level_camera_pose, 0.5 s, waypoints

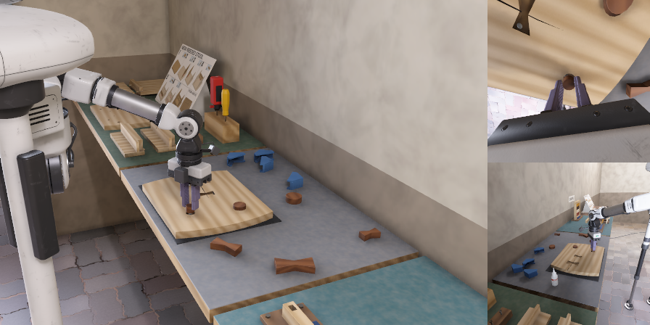R -133 633 1262, 0 100 0, 83 0 -56, 22. Base. Camera 1535, 1 38 93, 100 -2 0
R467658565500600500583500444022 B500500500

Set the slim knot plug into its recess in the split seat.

R467662565499600501583501444010
